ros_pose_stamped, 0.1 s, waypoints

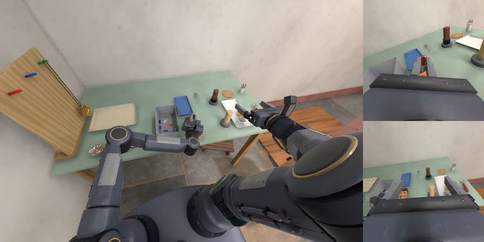R 330 -435 325, 95 -13 -30, -15 -99 -3, 110. L 510 -261 121, 89 -43 -17, -46 -83 -32, 13. Camera 45 -26 708, 60 -21 -77, -32 -95 0
right_pose: {position: {x: 0.3302, y: -0.4351, z: 0.3246}, orientation: {x: 0.802, y: -0.070, z: 0.592, w: 0.032}}
right_gripper: {position: 0.1100}
left_pose: {position: {x: 0.5099, y: -0.2610, z: 0.1213}, orientation: {x: 0.706, y: -0.292, z: 0.644, w: 0.037}}
left_gripper: {position: 0.0131}

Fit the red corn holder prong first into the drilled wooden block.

right_pose: {position: {x: 0.3299, y: -0.4352, z: 0.3246}, orientation: {x: 0.802, y: -0.070, z: 0.593, w: 0.032}}
left_pose: {position: {x: 0.5070, y: -0.2650, z: 0.1208}, orientation: {x: 0.718, y: -0.245, z: 0.650, w: 0.042}}
left_gripper: {position: 0.0000}
